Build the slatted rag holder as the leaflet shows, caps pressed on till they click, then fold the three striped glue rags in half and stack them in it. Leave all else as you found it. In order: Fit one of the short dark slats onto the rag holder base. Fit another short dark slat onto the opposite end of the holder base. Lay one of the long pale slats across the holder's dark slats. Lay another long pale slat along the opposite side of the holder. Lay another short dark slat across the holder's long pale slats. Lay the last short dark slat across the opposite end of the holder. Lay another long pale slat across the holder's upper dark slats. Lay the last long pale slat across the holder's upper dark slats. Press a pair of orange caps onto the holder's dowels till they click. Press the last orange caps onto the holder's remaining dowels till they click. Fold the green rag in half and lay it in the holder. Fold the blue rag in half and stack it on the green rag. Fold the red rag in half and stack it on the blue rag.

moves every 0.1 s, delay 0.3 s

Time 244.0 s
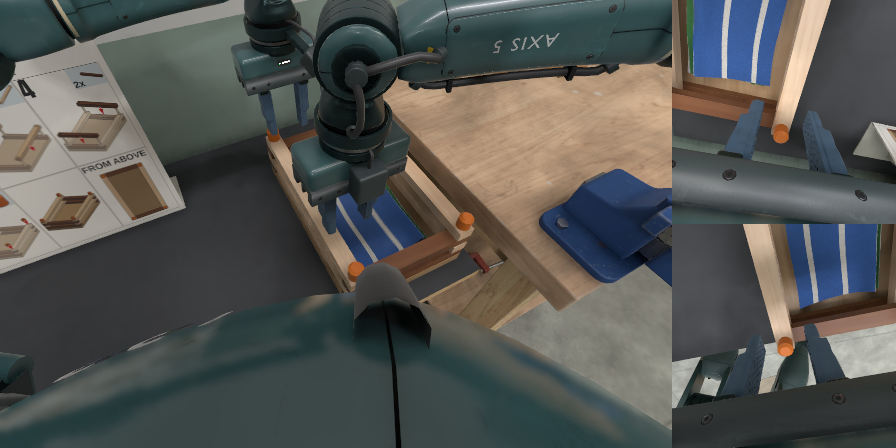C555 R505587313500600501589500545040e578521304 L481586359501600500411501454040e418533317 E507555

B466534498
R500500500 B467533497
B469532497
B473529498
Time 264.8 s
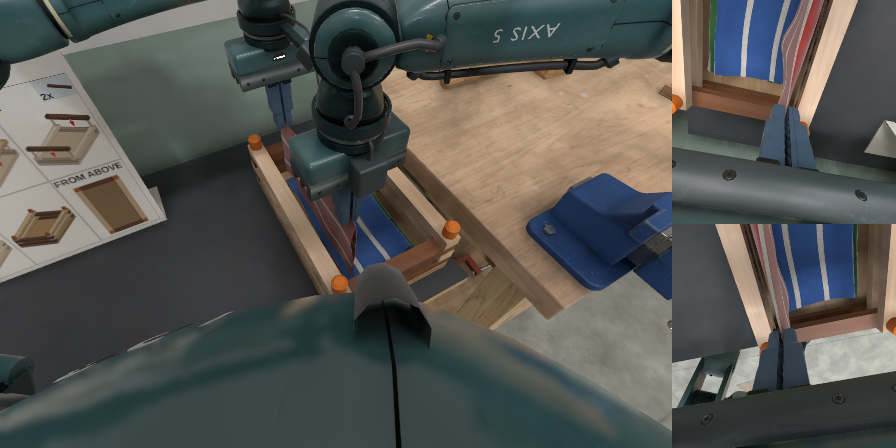C554 R505586313501600500588500547002e578521304 L480585359501600500412501452002e417534317 E507554

R509513505 L509512505
R510512506 L510512505
R511512506 L510512506
R511512506 L511512507
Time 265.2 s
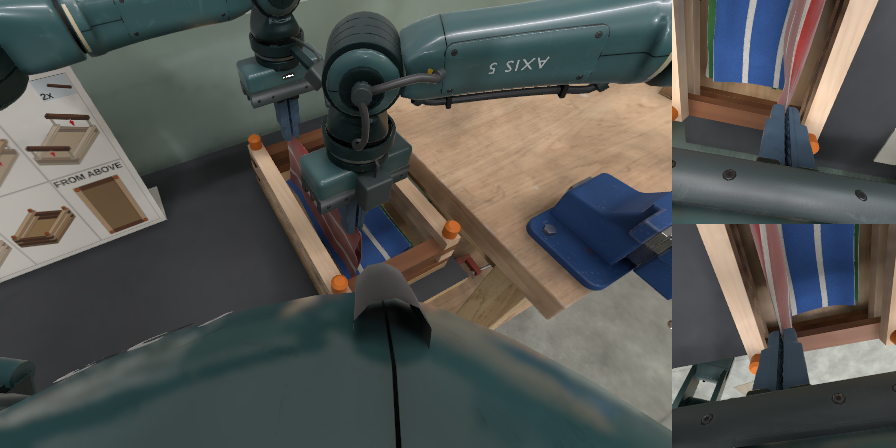C554 R507592315501600500588500548002e579525304 L482592360501600500412501452002e420536318 E507554

R511512506 L511513506
R511512506 L511513506
R510512506 L511512506
R511512506501500500500 L510512506
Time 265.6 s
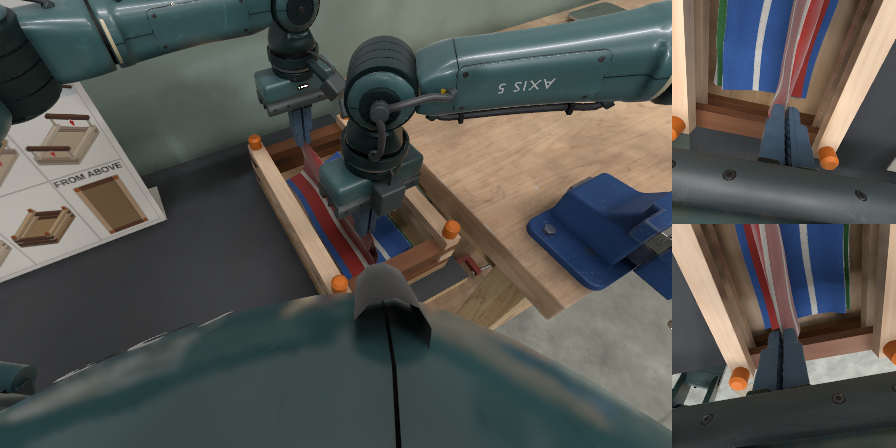C554 R512598317501600500588500548002e583528303 L487597363501600500412501452002e425539319 E507554

R511512506 L510512506
R511512506 L511512506
R511512506 L511512506
R511512506 L511512506
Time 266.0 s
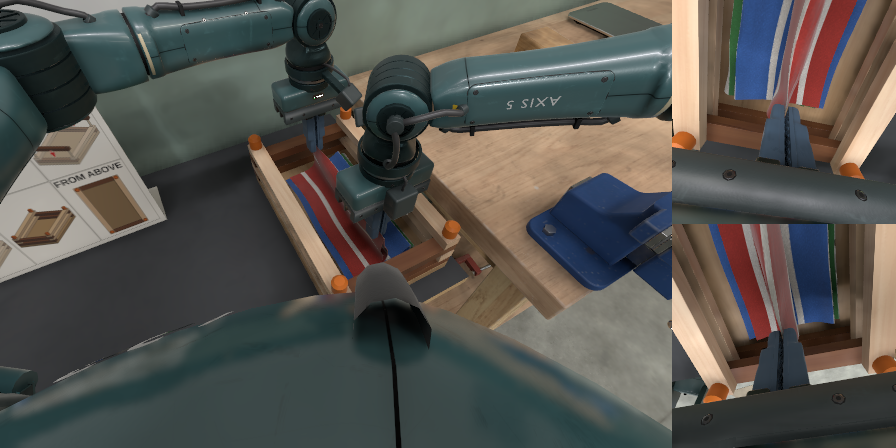C554 R517603320501600500588499548002e586531302 L491603366501600500412501452002e431542320 E507554

R511512506 L511511506
R511511506 L511511506
R510510505 L510511506
R508509504 L508509505
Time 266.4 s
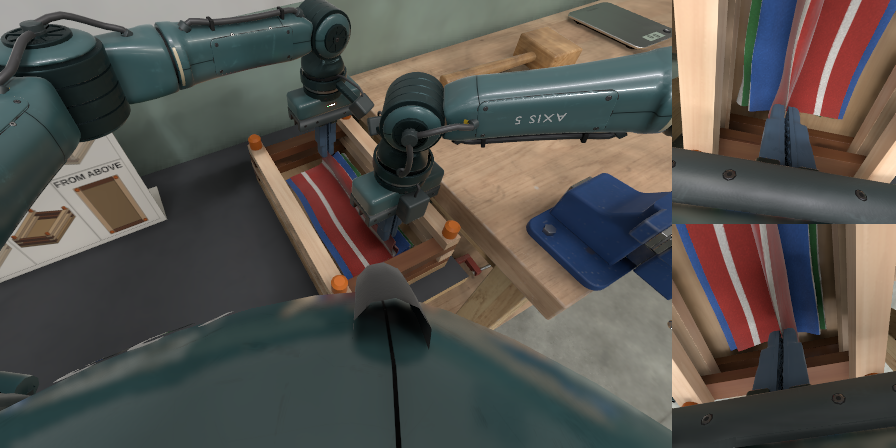C554 R522609322501600500588499548002e590534301 L496608368501600500412501452002e438545321 E507554

R507508504 L507507504
R505505504 L505505503
R504504503 L504504502
L502503501
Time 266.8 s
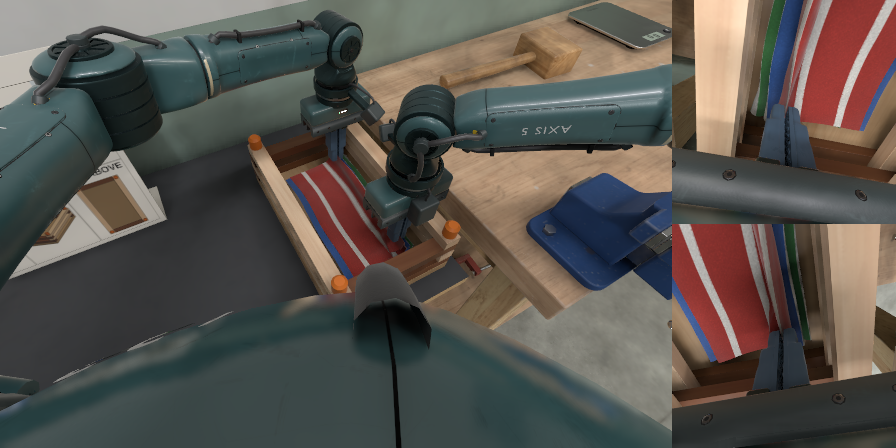C554 R526613324501600500588499548002e592536300 L501613371501600500412501452002e445548321 E507554

L501501500
hold
hold
hold
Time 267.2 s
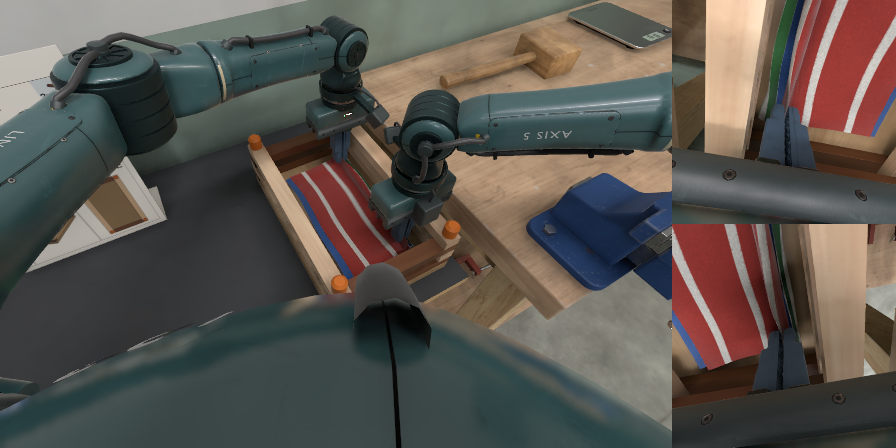C554 R528615326501600500588499548002e593537299 L502615372501600500412501452002e448549320 E507554

R502500500 L502499501
R503500501 L503499502
R504500502 L503499502
R504500502499500500500 L502500502
L502500502
hold
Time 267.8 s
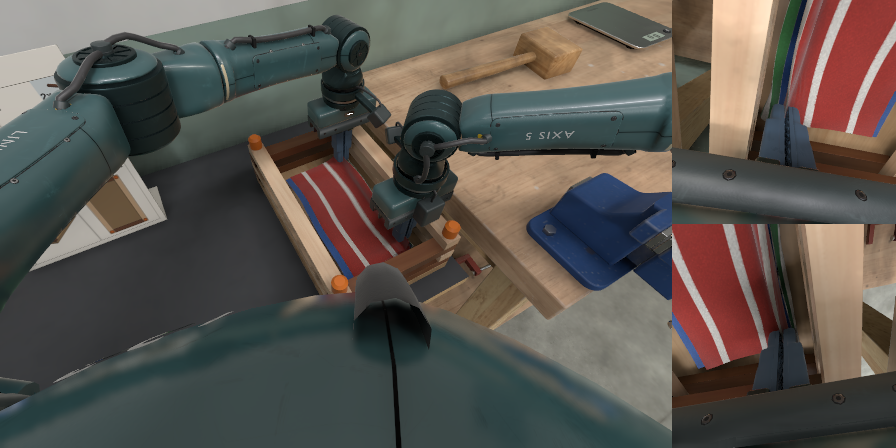C554 R528615326501600500588499548002e593537299 L503615372501600500412501452002e449549320 E507554

L500500500
hold
hold
hold
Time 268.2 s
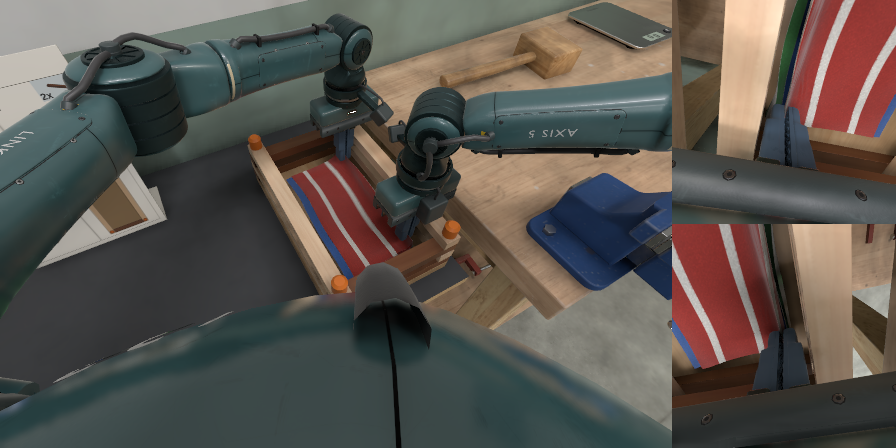C554 R530615326501600500588500548002e594537299 L504615373501600500412501452002e451549320 E507554

R499499500500500500510 L499499500500499500510
R498498499500500500508 L498499499500499500508
R498496499 L498496499
R499494499e500493500 L499494499e498498501
R500489500 L500490500e498492501
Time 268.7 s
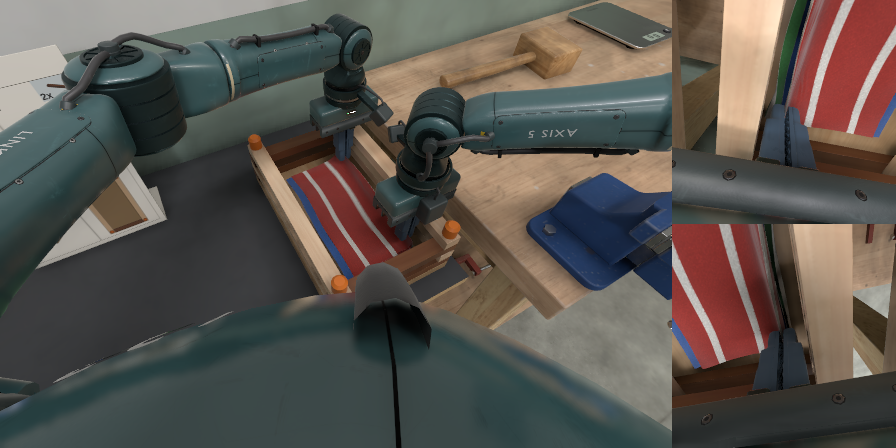C554 R529615326501600500588499548002e594537299 L504615373501600500412501452002e450549320 E507554

R500485500 L500486500
R499482499 L499482500
R498480499501500500504 L498480499500500500504
R497475499 L497475498
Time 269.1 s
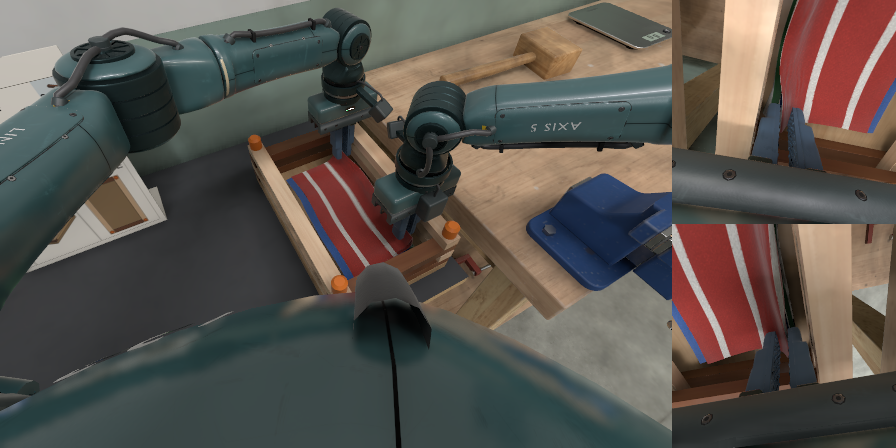C554 R529613326501600500588499548010e594535299 L503613372501600500413501451010e449547321 E507554

R498470498500500500507 L497470498499500500509
R500469497 L494469495
R502469496500500500530 L489470491500500500530
R507473493e503492496 L480475484e468485499
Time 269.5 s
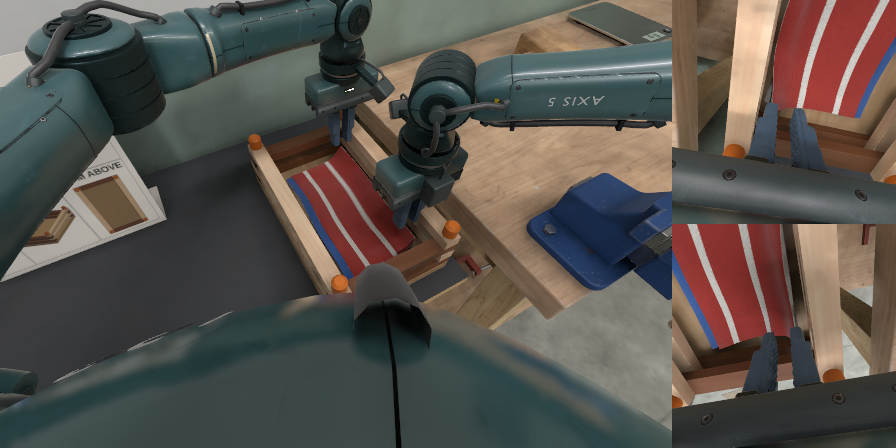C554 R528604326501600501588499548014e595530298 L503604372501600500413501451014e446542321 E507554

R511477490e512486490 L473480477e459486496
R513479489 L470482473
R513479489 L470482473
R514479489 L469481473
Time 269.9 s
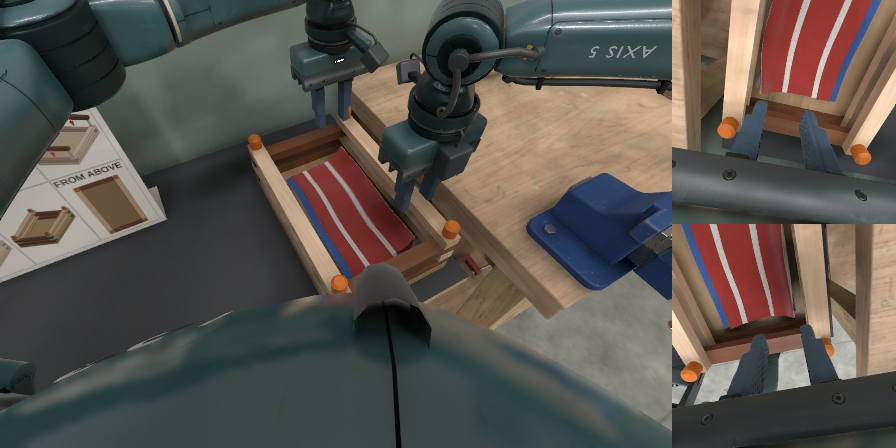C554 R529589324501600501588499548038e597525296 L497590368501600501413501451038e437536321 E507555

R514479489 L469481473
R513479489 L469482473
R512479489 L470483473
R512481490 L473484475
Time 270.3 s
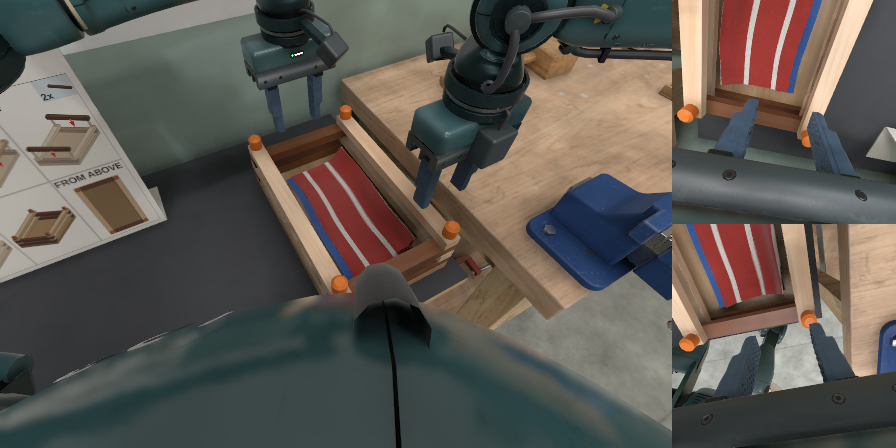C554 R535580319500600501588499548050e604519290 L484581356501600501413501451050e419532317 E507554

R511483491 L475485478
R509486493 L480488482e480494486
R507489495 L484491487e486494489
R505493496 L490494491
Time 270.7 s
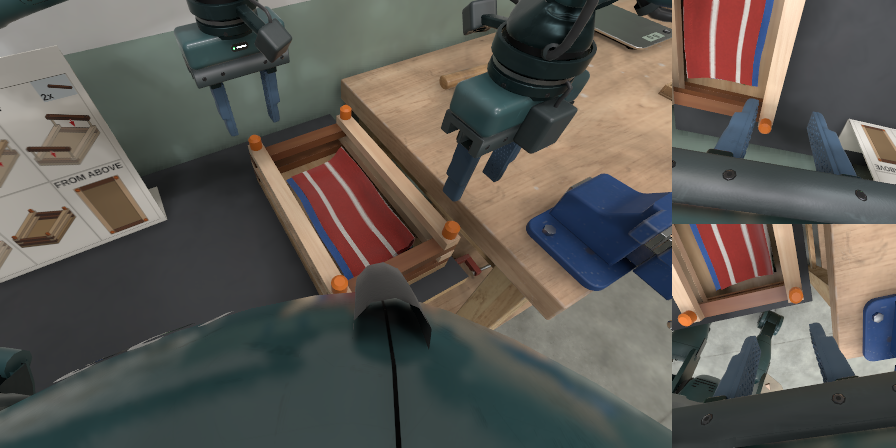C554 R541571314500600501588499548050e609516285 L470573344501600501413501451050e404530310 E507554

R503496498 L494496495
L497498498
hold
hold
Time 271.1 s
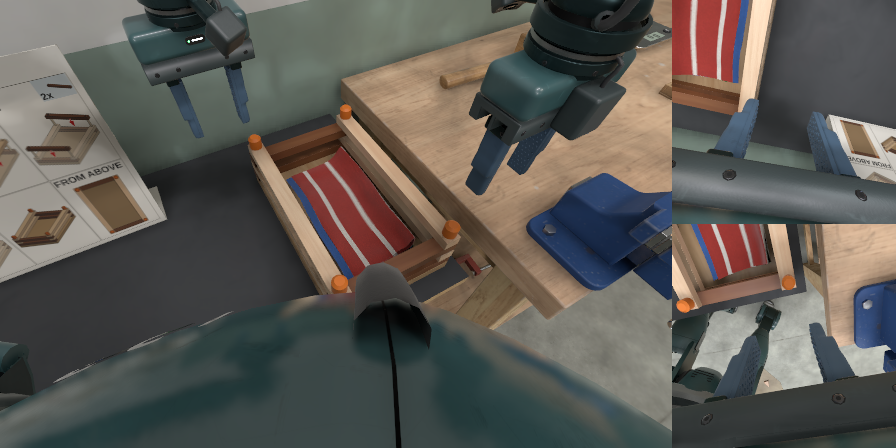C554 R544565311500600501588499548050e612514281 L463569338501600501413501451050e396527305 E507554

hold
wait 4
R499501500500500500460 L502501501500500500460
R497503501500500500460 L505503504500500500460
R495507504499500500460 L509505508500500500460
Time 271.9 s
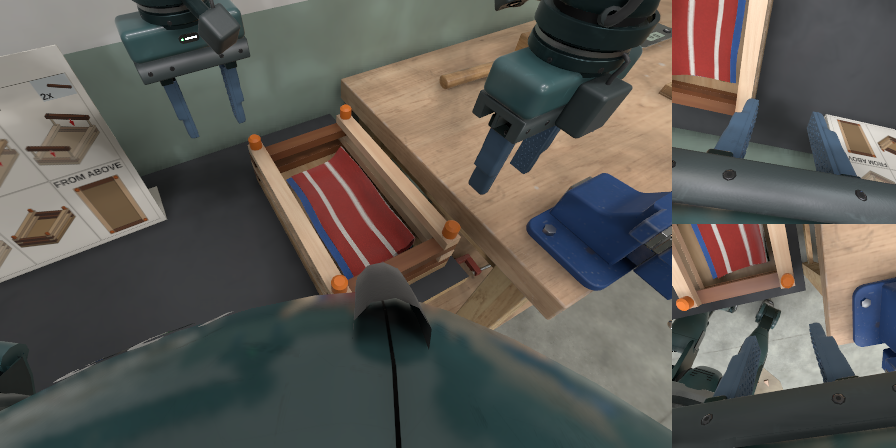C554 R544565311500600501588499548050e612514281 L462568337501600500413501451050e396527304 E507554

R493510506499500500464 L514508511
R491512507 L519511516500500500460
R488514509e490501510 L523513520500500500461
R486518511 L528515523
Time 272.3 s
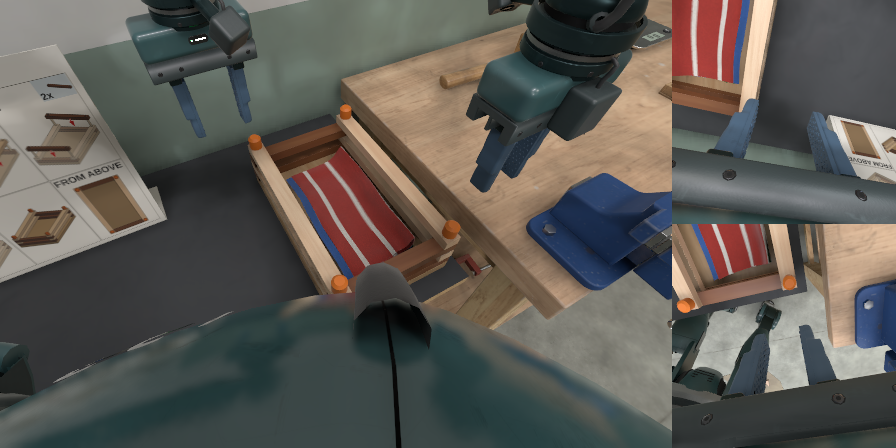C554 R543566312500600500588500548027e611514282 L465570339500600500413500451048e398528306 E507554

R484521513 L532517526
R484522512 L533518527
R483522512 L534518528e539503514
R483521513 L534518528501501499500
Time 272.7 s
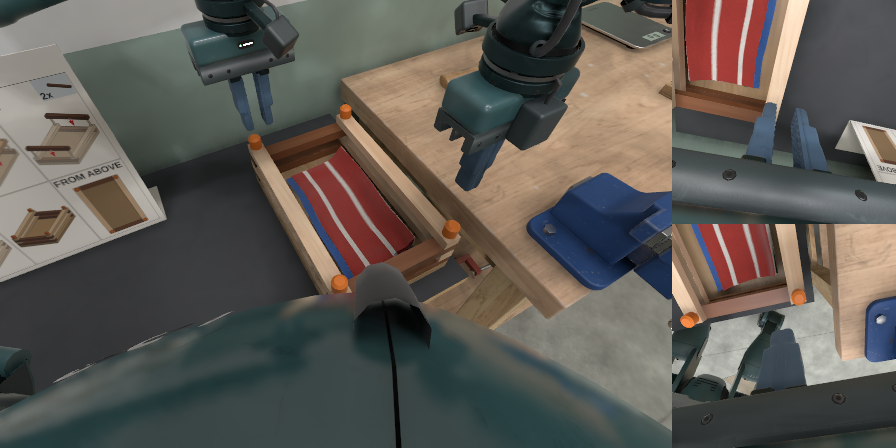C554 R538573316501600500588500548000e606515287 L475575347500600499413500451012e409530313 E507554

R484521513 L533518527
R485522511 L529519524
R487522509 L524520520
R492524506 L516523513
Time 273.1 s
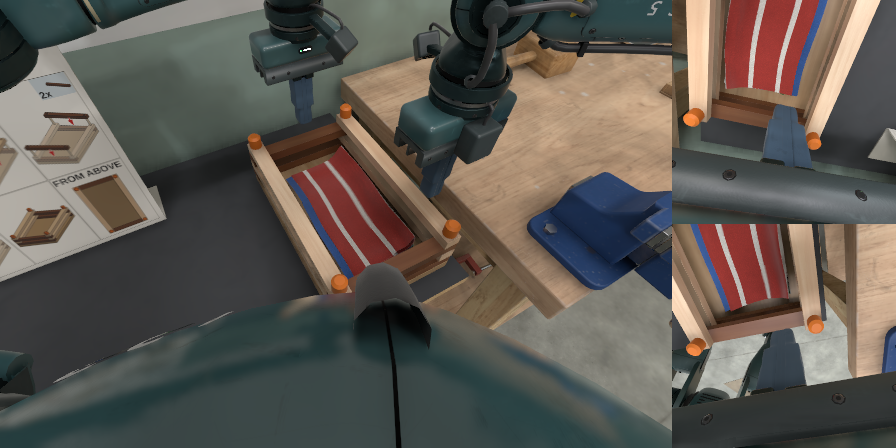C554 R531582321501600499588500548000e599520294 L490583360501600499412500452000e426532319 E507555

R496527503 L509526508
R499528501 L504528504
R501529500 L502529501
R501526500 L501527500
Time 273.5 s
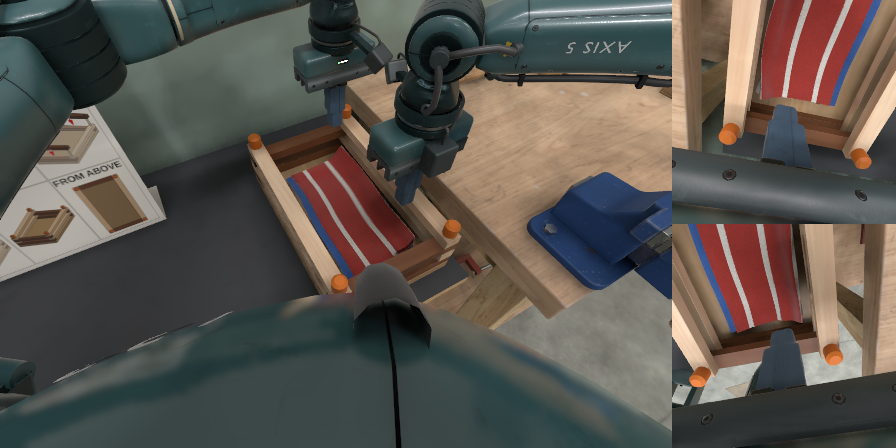C554 R525593325501600499588500548000e593525299 L500592368501600499412500452000e441537321 E507554

R501523500e497507502 L501523500
R501518501e499505501 L501517501
R502513502 L501513501
R503510501 L502511501
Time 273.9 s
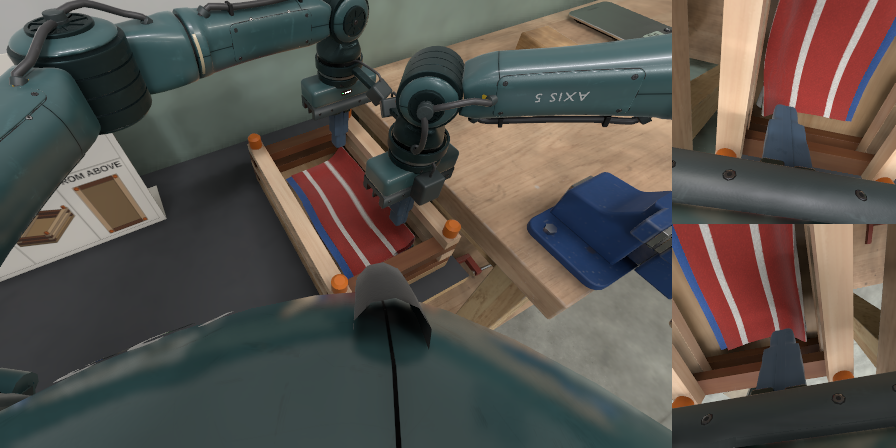C554 R525605326501600500588500548000e592532300 L502605369501600500412501452000e444543321 E507554

R503510501 L503510501
R503509502 L503509502
R503508502 L503509501
R503508501 L503508501
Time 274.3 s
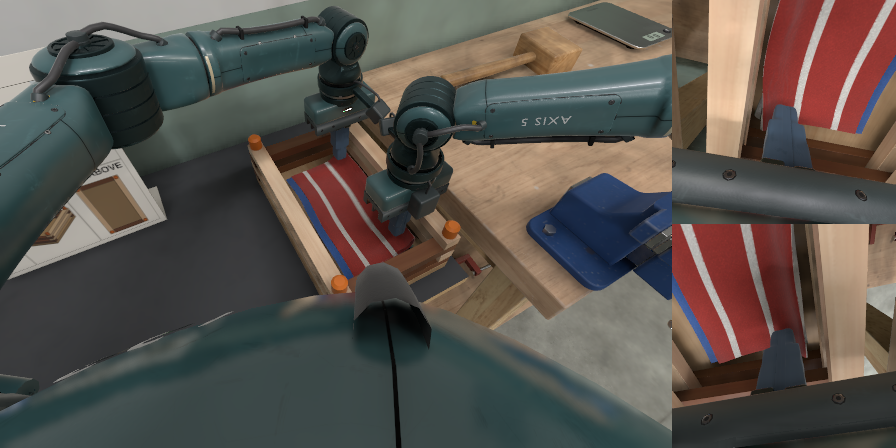C554 R526612326501600500588500548000e591535300 L502612369501600500412501452000e445547321 E507554

R503508501 L503507502
R502507502 L503506502
R502505502 L502505501
R501503500 L501503501
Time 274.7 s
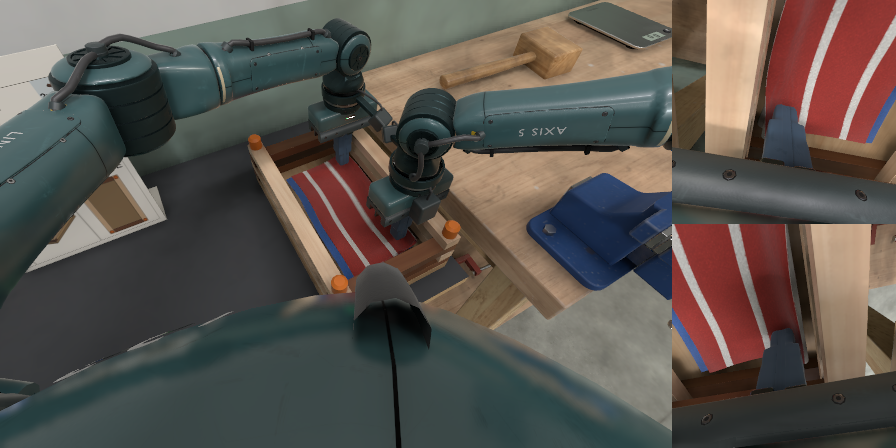C554 R527616327501600500588500548000e592537300 L504616370501600500412501452000e448549320 E507554

L500501500
hold
hold
R500497500 L500497500
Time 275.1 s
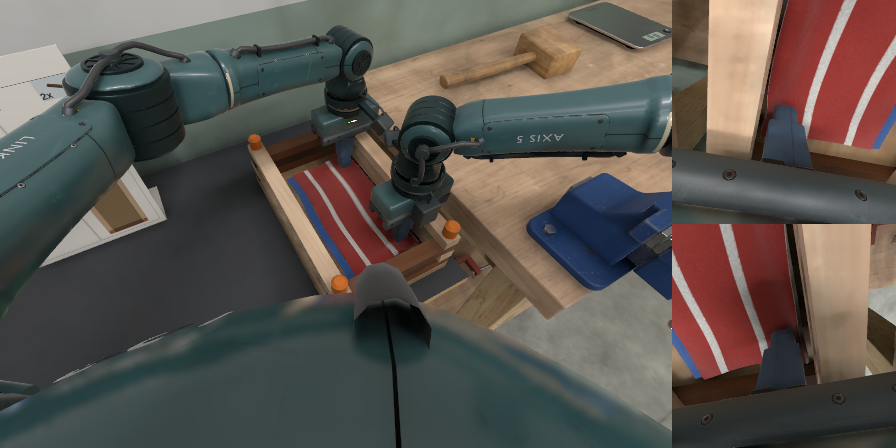C554 R528618327501600500588500548000e592538300 L505618371501600500412501452000e450550320 E507554

R500493500 L500494500
R499487500 L500488500e498489502
R499482500500501500500 L499484500e498488503
R499479500 L499480500
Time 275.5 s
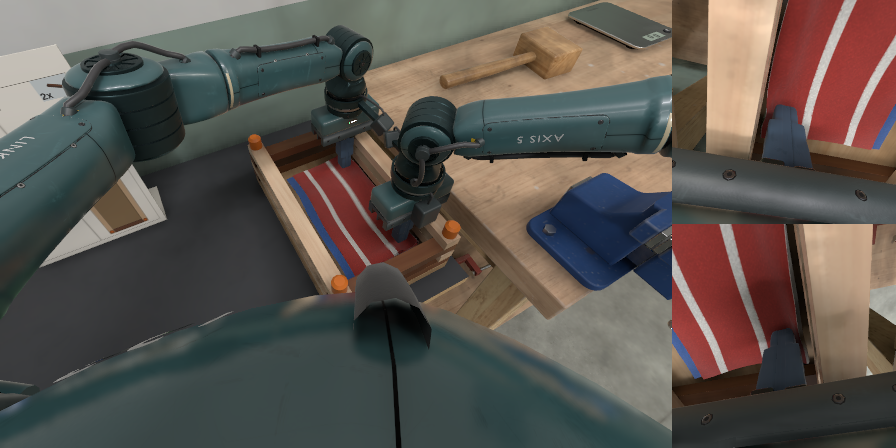C554 R528618327501600500588500548000e592538300 L505617371501600500412501452000e450550320 E507554

R499477499 L499477499500500501500
R498472499 L498472499
R498467499500500500540 L498466499500500500540
R499463498500500499540 L495463497500499500540
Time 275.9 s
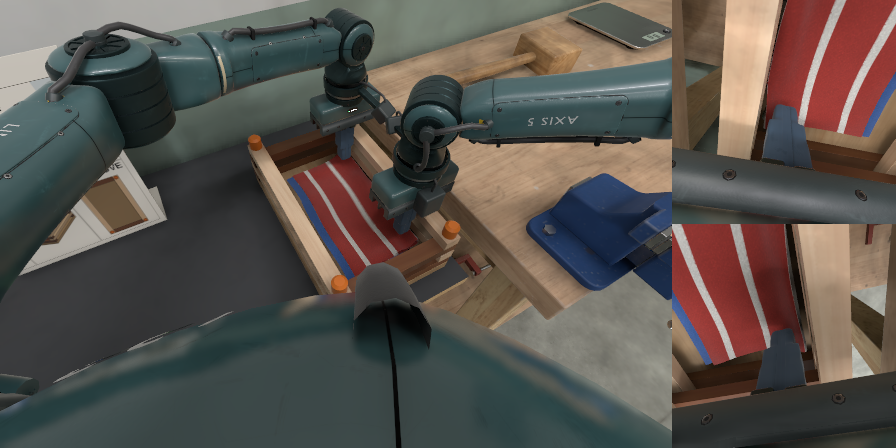C554 R528611327501600500588500548000e593534299 L504611370501600500412501452000e448546321 E507554

R501463496500500499540 L491464493500500500540
R505469493500500500540 L482471486499500500540
R511475490500500500540 L473477479499500500540e460486496
R514479488499500500534 L469481475500500500532
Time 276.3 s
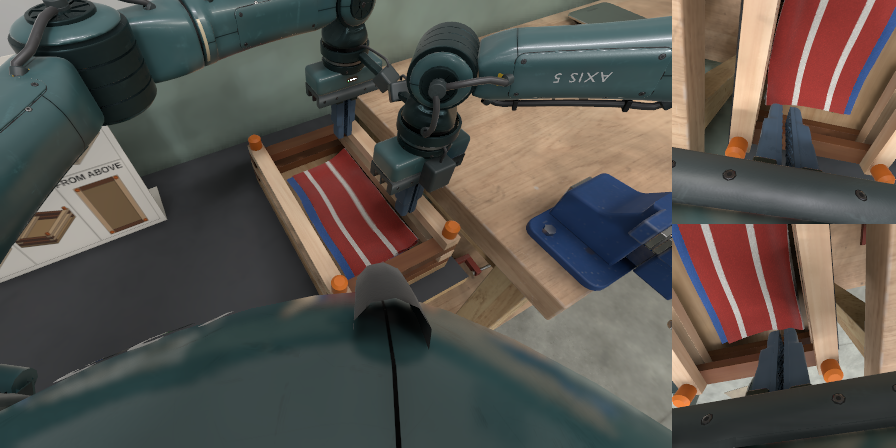C554 R527596327501600500588499547008e594527298 L503596370500600500413500451010e445539321 E507554

R514479487e515487487 L467482473
R514479488 L467482473
R514479488 L467482474
R514479488 L467483474
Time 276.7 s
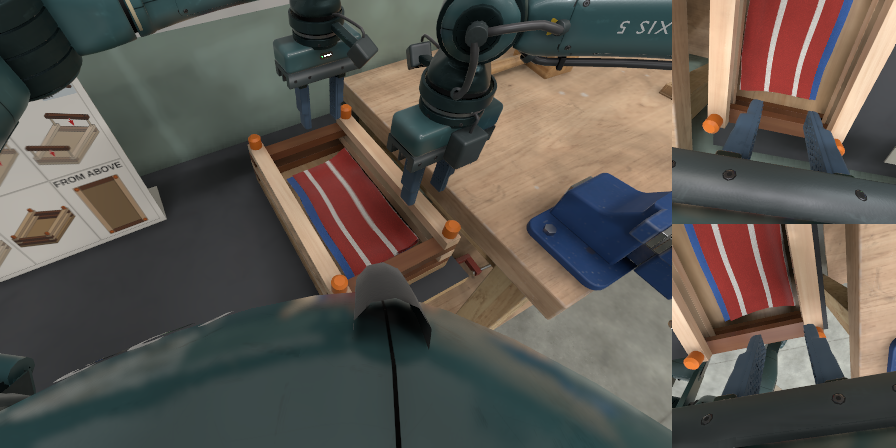C554 R531584322501600500588499547044e599521294 L492585361500600501413501452046e429533320 E507555

R514480488 L468483474
R513481488 L470484476
R512483490 L473486478
R509486492 L479488482
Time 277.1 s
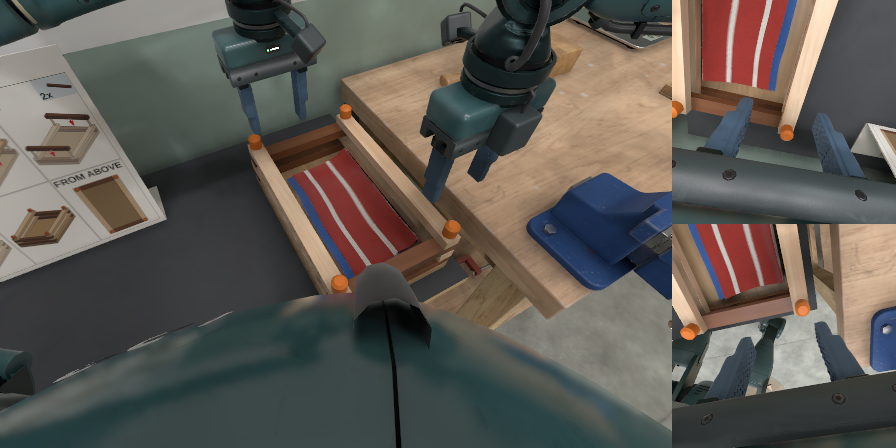C554 R537575317501600500588500547060e605516288 L478577349500600501413501451060e411530314 E507554

R507489494 L483491487e484494488
R505493496 L489494491499500500500
R503496498500500500500 L493497494
R501498499
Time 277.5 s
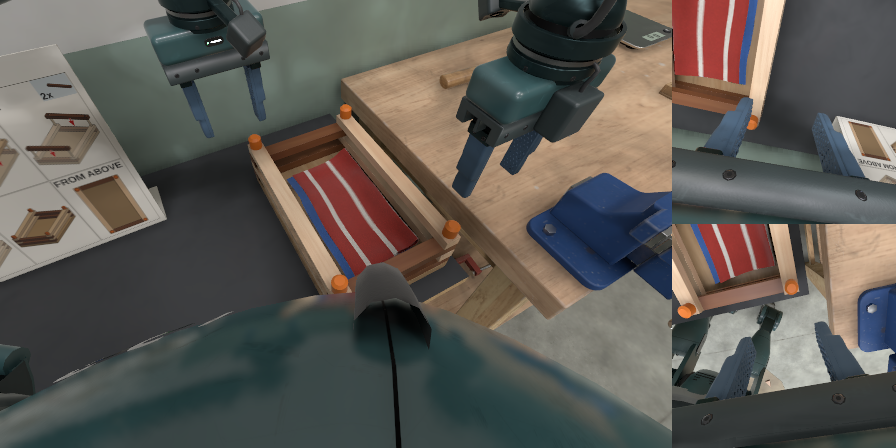C554 R542567312500600500588500547060e610514283 L466570340500600501413501451060e399528307 E507554

L499499500
hold
L500500500
hold
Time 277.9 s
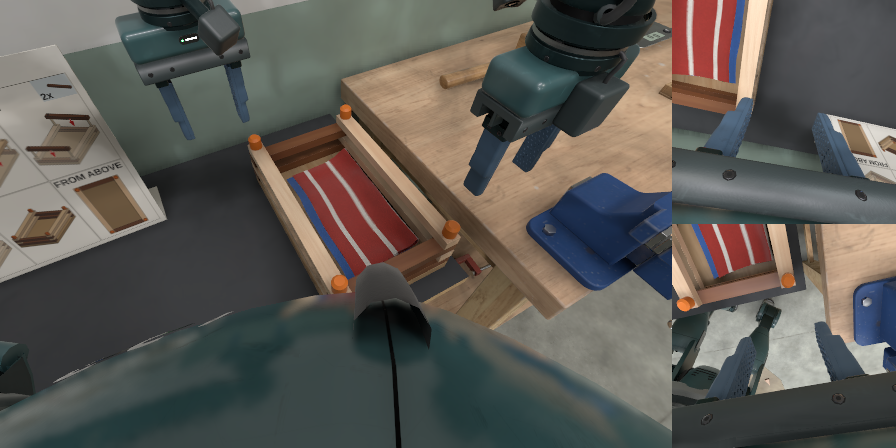C554 R544565311500600500588500547060e611513281 L462569337501600500413501451060e396527304 E507554

hold
hold
hold
hold
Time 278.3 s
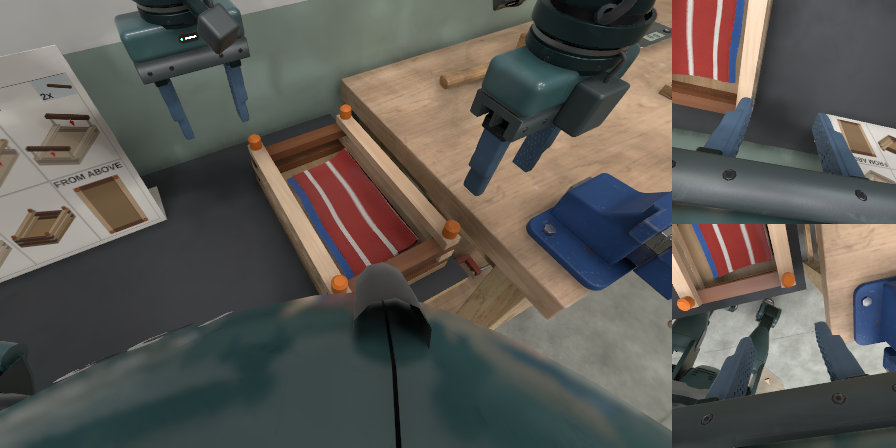C554 R544565311501600500588500547060e611513281 L462568337500600500413501451060e396527304 E507554

hold
hold
hold
hold
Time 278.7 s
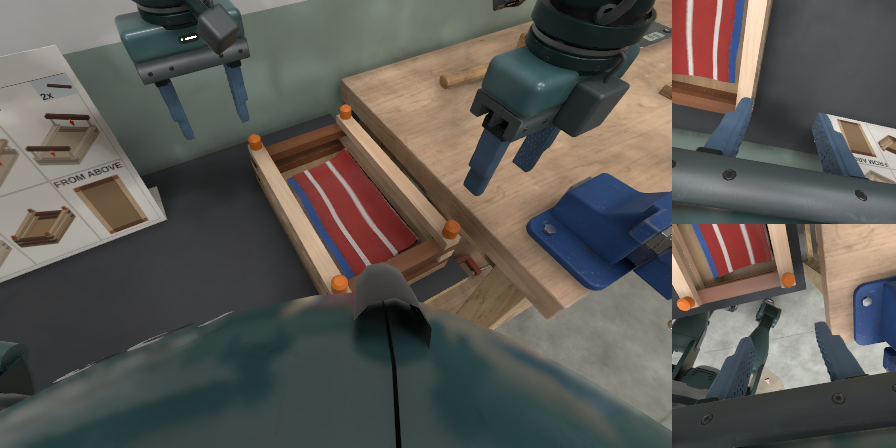C554 R544565311501600500588500547060e611513281 L462568337500600500413500451060e396527304 E507554

done
